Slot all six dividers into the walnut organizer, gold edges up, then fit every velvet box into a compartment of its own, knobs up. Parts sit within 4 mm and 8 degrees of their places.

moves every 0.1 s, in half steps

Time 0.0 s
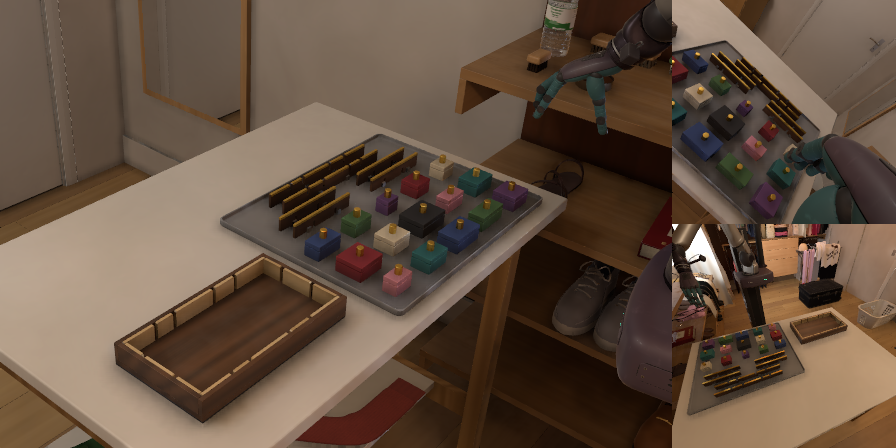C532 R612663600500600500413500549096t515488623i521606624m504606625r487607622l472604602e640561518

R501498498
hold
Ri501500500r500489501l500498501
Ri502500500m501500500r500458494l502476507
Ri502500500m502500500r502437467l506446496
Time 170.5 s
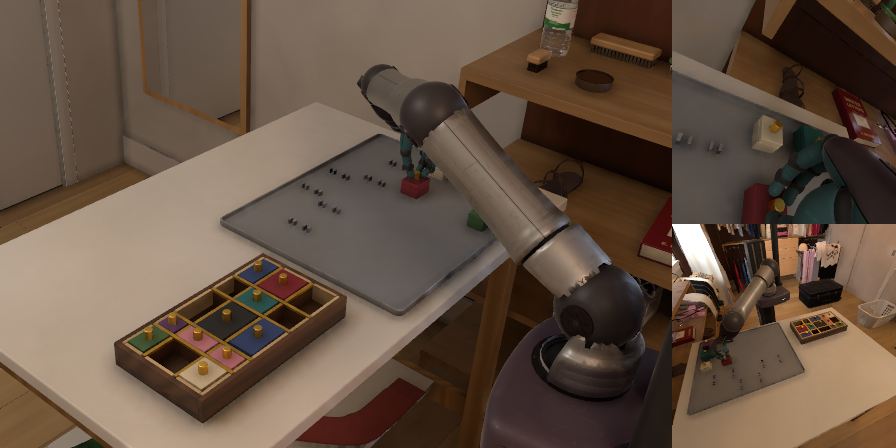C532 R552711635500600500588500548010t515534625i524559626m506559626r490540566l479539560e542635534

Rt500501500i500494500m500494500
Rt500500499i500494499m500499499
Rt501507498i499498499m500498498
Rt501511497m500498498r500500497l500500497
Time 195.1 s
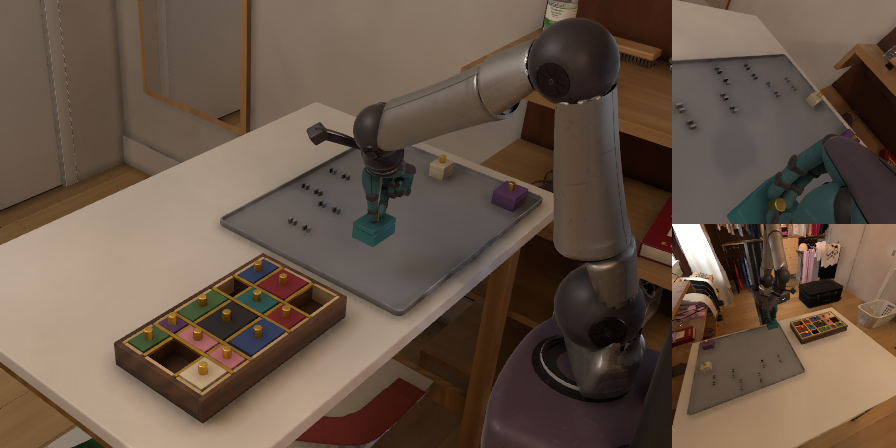C532 R525693559500600501527499596006t515535625i524557626m506557626r490542559l478540554e571591480

R407500366
R407502366
R409508366
R413516372
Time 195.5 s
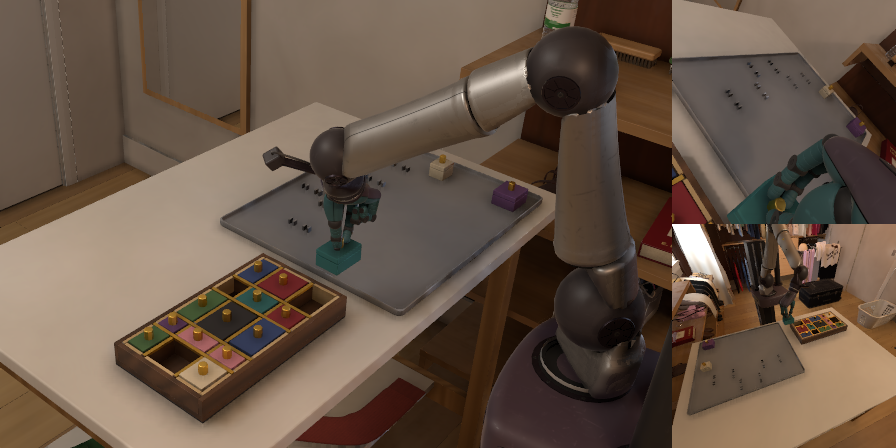C532 R510693538500600501527499596006t515535625i524557626m506557626r490542559l478540554e570592474

R430532397
R451542428
R476536460
R490520482m500496499
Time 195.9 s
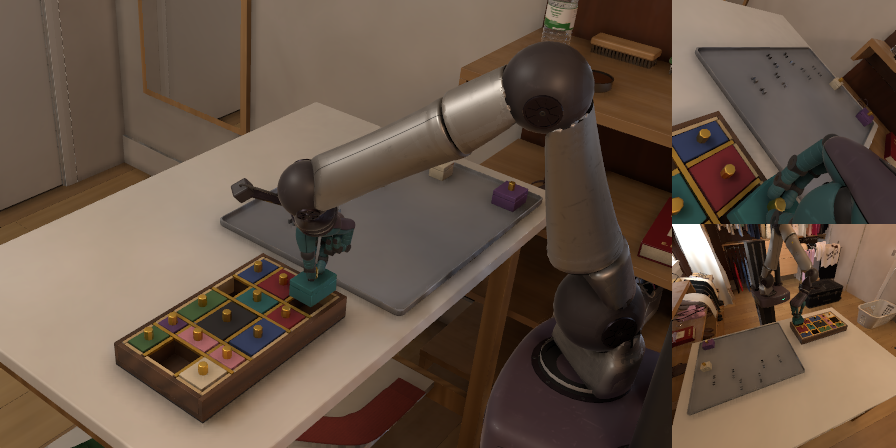C532 R502699526500600501527499596006t515535625i524557626m506557626r490542559l478540554e563595470

Rt500506498m500497499
Rr500500501
hold
Rl500500501
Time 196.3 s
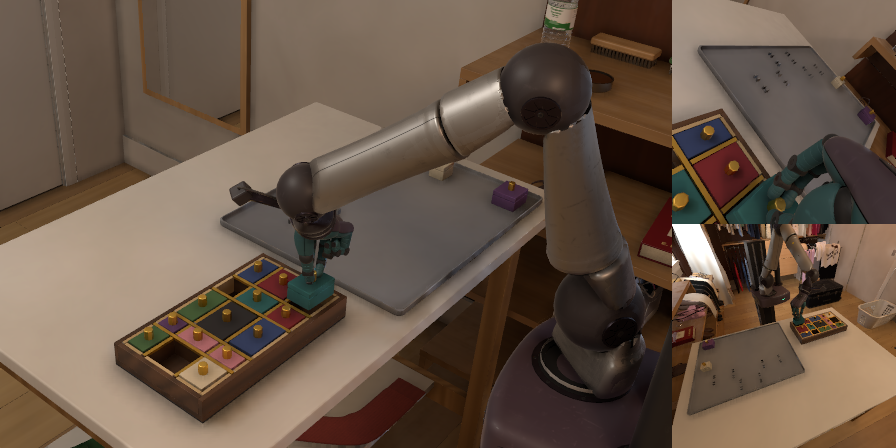C532 R501700526500600500527500596007t515535625i524557626m507557626r490542560l478540555e562595470

hold
hold
R505500504
R507500505
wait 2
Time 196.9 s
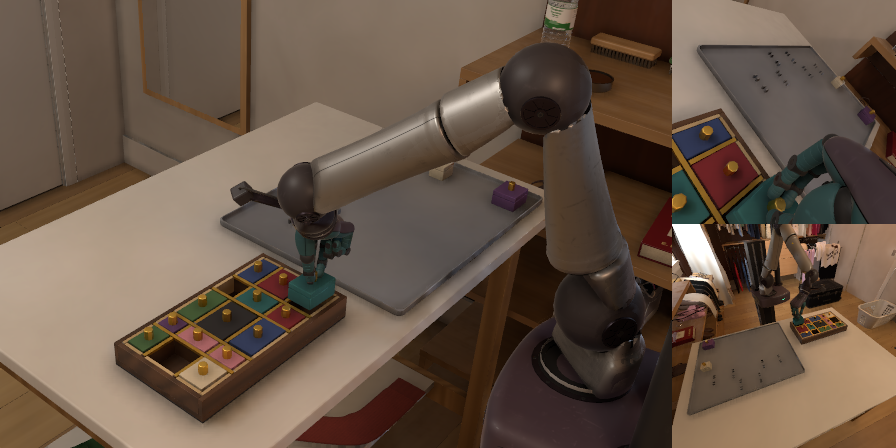C532 R502700526500600500527500596007t515535625i524557626m507557626r490542560l478540555e562595470

hold
hold
R501500503501500498500
R499504502
R499514502
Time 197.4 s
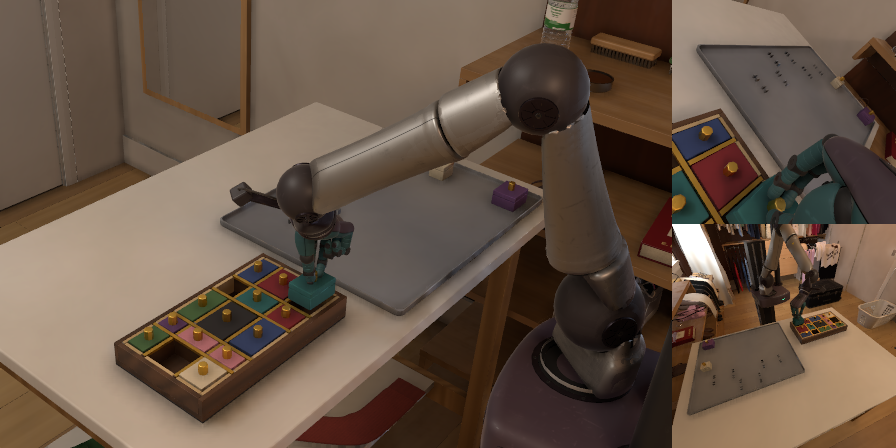C532 R502700527501600501527499596007t515535625i524557626m507557626r490542560l478540555e561596470

R502522501
R504520501502500501500
hold
hold
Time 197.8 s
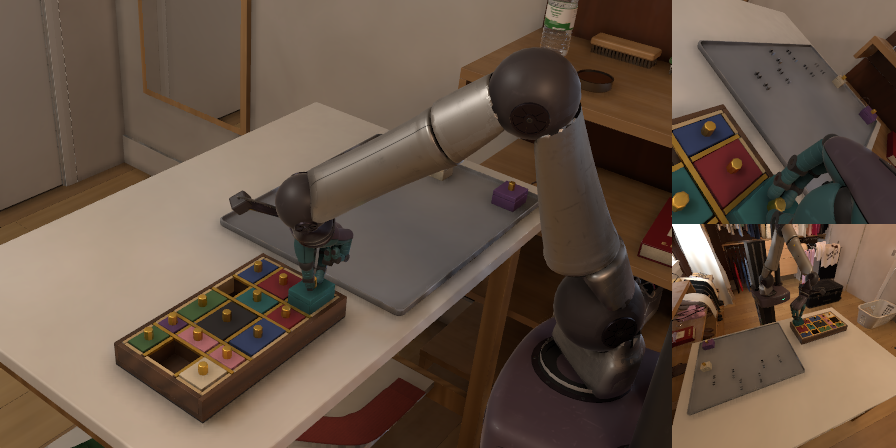C532 R502703527501600501527498596007t515535625i524557626m507557626r490542560l478540555e559597469

hold
hold
R502510501500498500500
R503522499
R503532499
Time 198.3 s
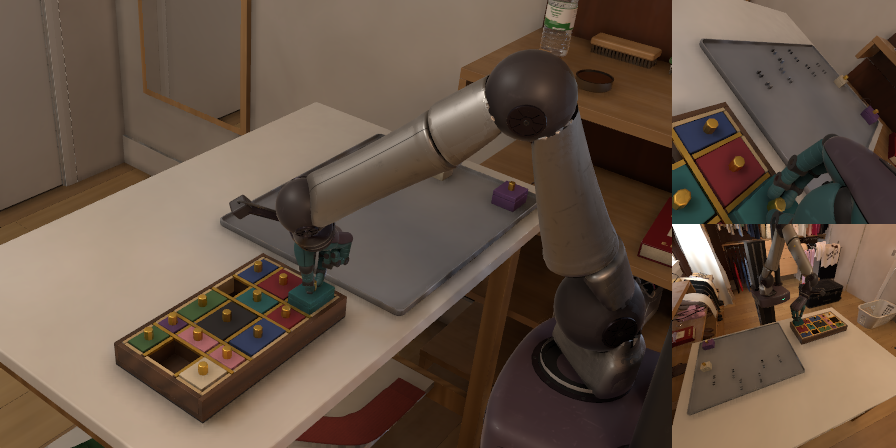C532 R502706527501600502526498597007t515535625i524557626m507557626r490542560l478540555e558597469

R503534499
R502526501
hold
hold
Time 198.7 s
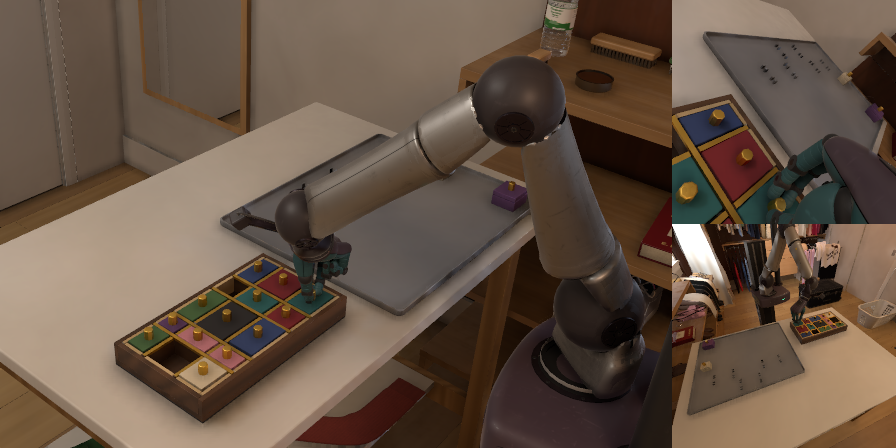C532 R501709526501600502526498597007t515535625i524557626m507557626r490542560l478540555e555599468

hold
Rt500504499i500498499
R504494501t500501500i500499500m500499500
R507466509t500499500i500501500m500501500
R514440526t500497500i500503500m500504500
R534436565t500495500i500505500m500505500
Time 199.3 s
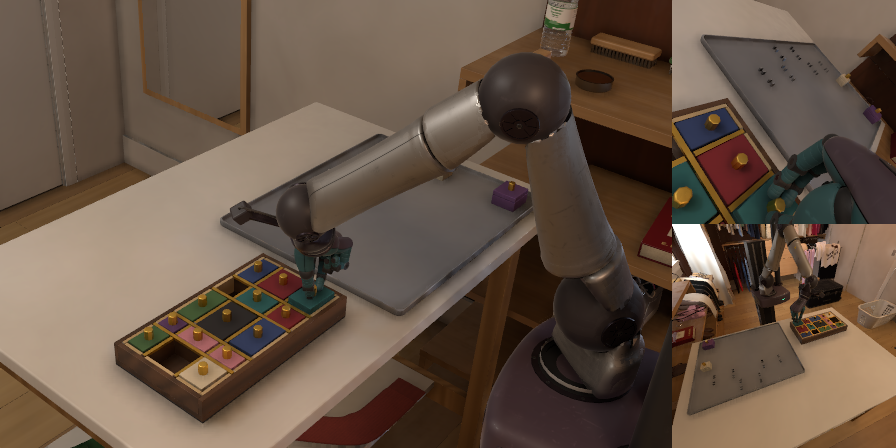C532 R502706528501600502526498597010t515533625i524558626m507559626r490542560l478540555e558597469

R557452605t500491499i500510499m500511499r500500502l500500502
R571474635t500494500i500508500m500508499r500498503l501499503
R579488649m500504499r500498503
R581496651r500499503l501499502
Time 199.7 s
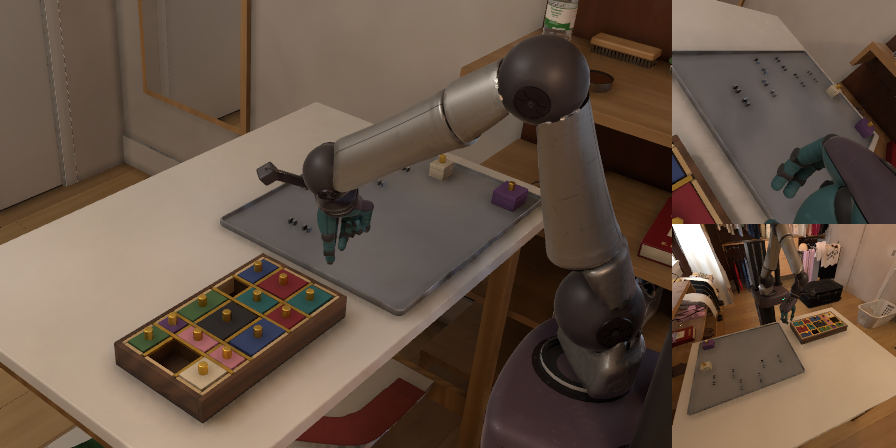C532 R511700546501600501526499597027t515526625i524567625m507568625r490540563l479539558e562595475

R583498652500500500500l500500502
R583498652t500501500r500500502
R582498654
R582498654
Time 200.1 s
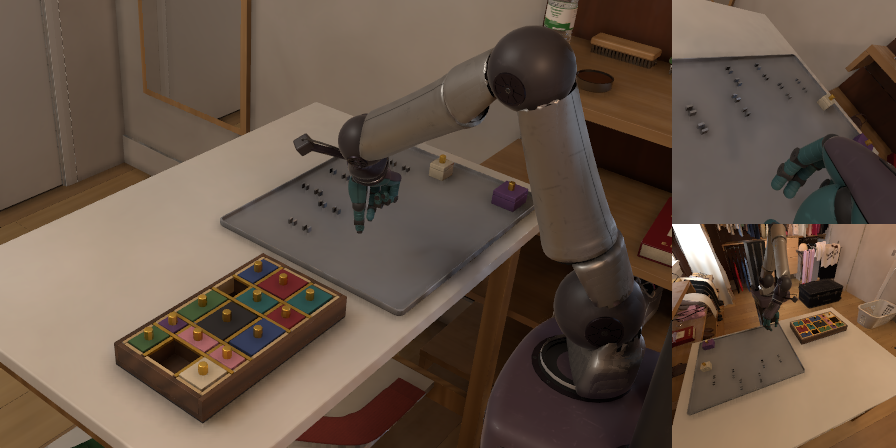C532 R524700570501600500526499597026t515526625i524567626m507568625r490540566l479539559e561596485

R582498654
R582498654
R581498651
R583498652
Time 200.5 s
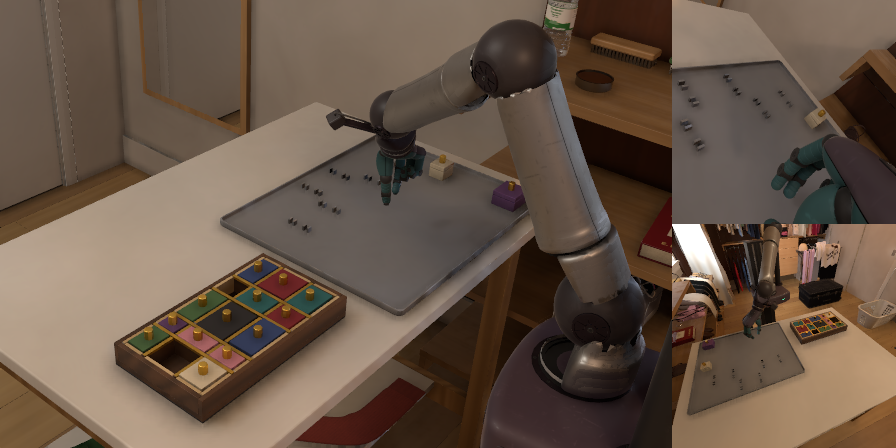C532 R536700595501600500526499597026t515526625i524567626m507568625r490540566l479539559e559599499

R581498651499500502500
R583498652
R581498651
R581498651
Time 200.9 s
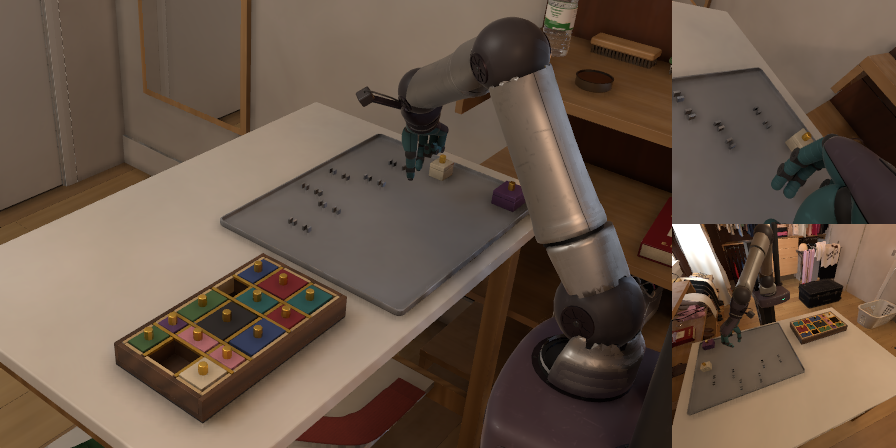C532 R549700619501600500526500597026t515526625i524567626m507568625r490540566l479539559e562604516

R581500651
R581506651e552566618
R577514643
R565530618
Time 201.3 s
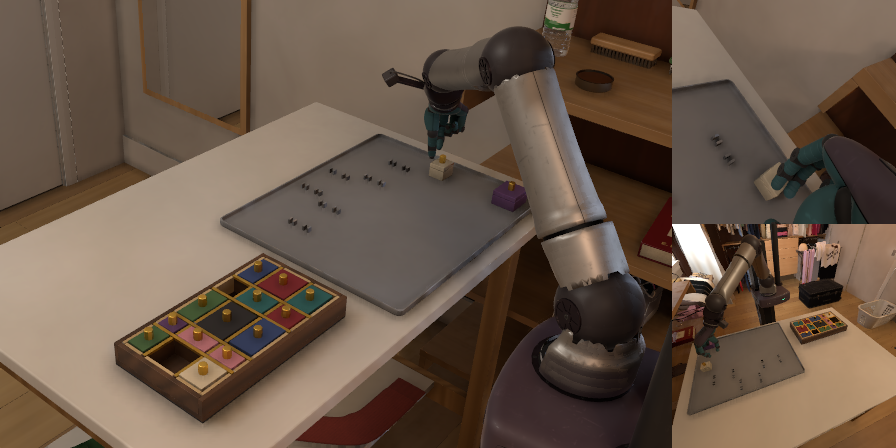C532 R561701643501600499526500597026t515526625i524567626m507568625r490540566l479539559e569614535

R546544586
R526538547
hold
R502506505
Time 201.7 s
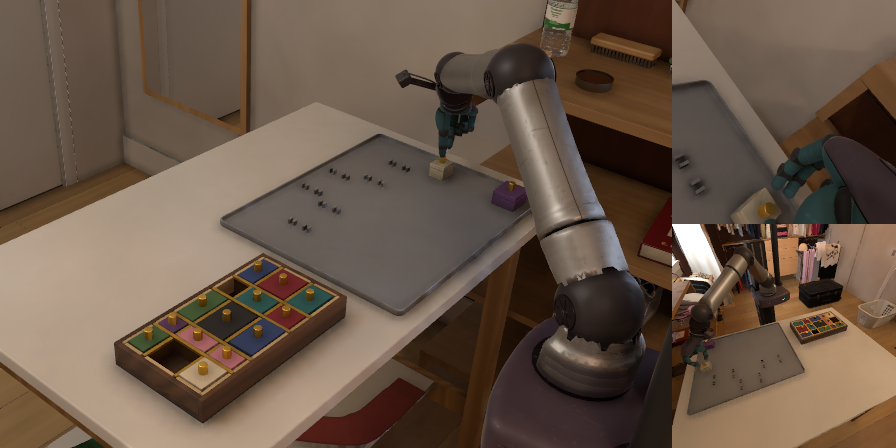C532 R567707654501600500526500597026t515526625i524567626m507568625r490540566l479539559e573623545

hold
hold
hold
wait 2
R498496495
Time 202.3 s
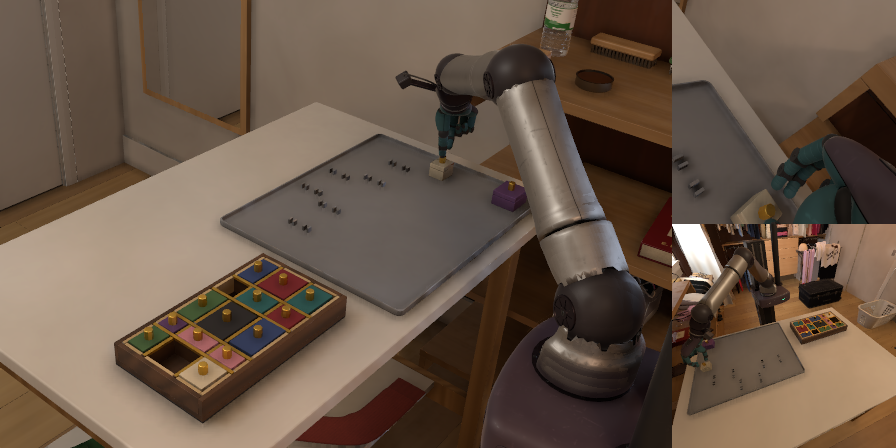C532 R567707655501600500526500597026t515526625i524567626m507568625r490540566l479539559e573623545

hold
hold
R499498496
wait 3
R501512496499502502500t500506500i500494500m500495500
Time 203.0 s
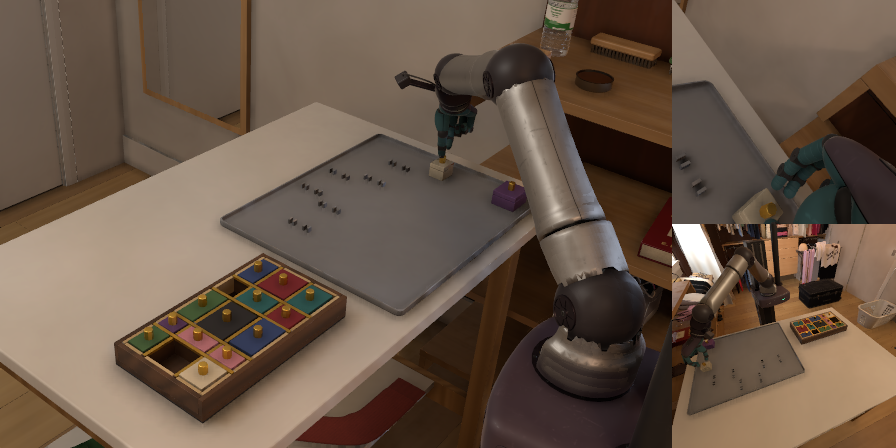C532 R567707654501600500526500597026t515526625i524567626m507568625r490540566l479539559e573623545

R503526497499504502500
R504532495t500506500i500494500m500495500
R503526497t500506500i500494500m500495500
Rt500505500i500494500m500495500
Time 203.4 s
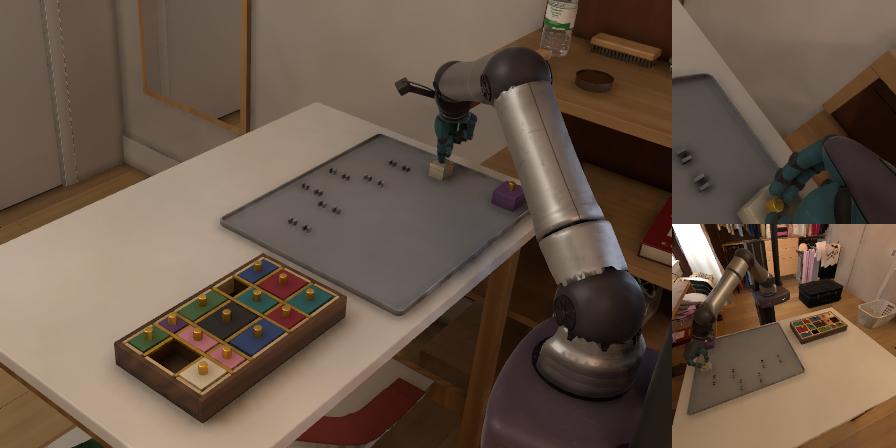C532 R567711654500600500528500596012t515534625i524560626m507561625r490540566l479539559e572624545

Rt500506500i500494500m500495500
Rt500501499i500498499m500495500
Rt500505498i499497499m500499499
Rt501508497i499496498m499498498r500500498l500500498
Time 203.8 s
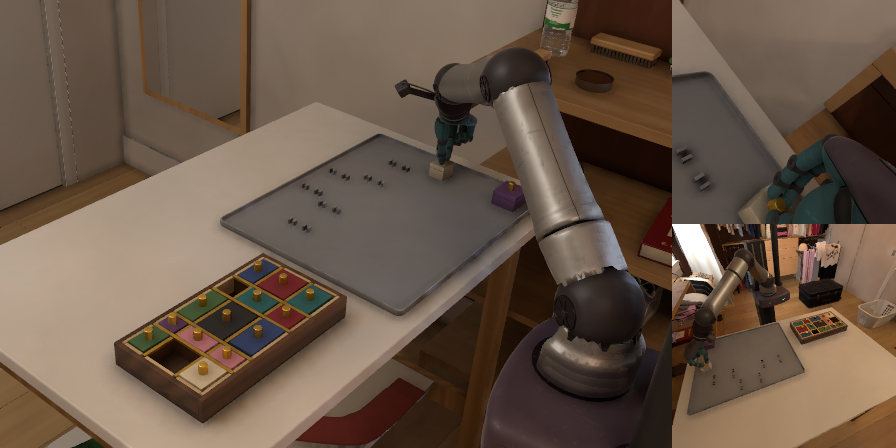C532 R567712654500600500528500596007t515535625i524557626m507558625r490540566l479539559e572625546

Rr500500497
R501500498t501507498l501500497
R501494498r500500497
R501470498r500500497l501501498
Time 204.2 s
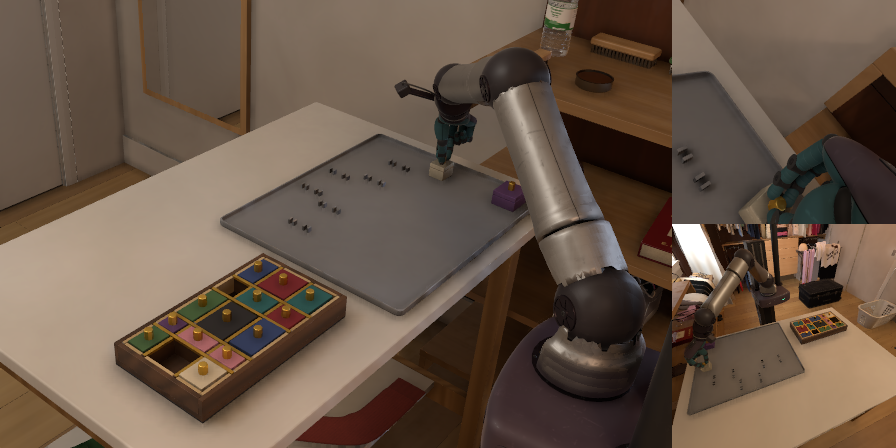C532 R567712654500600500528500596006t515536624i524556625m506558625r490540562l479539556e572625546

R498438495
R481406474r500501498l500501498
R463392449
R436412416
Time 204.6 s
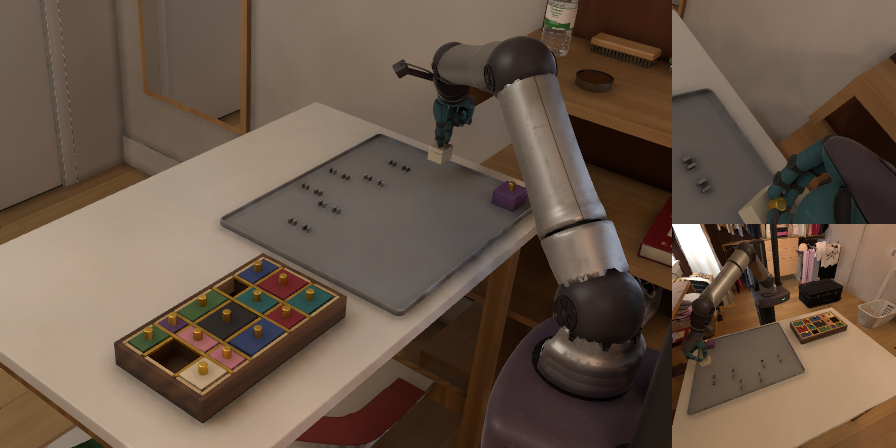C532 R564698650500600500528500596006t515536624i524557625m506558625r491541560l479541554e572619541

R419440393
R405470378
R401486372
R399494369
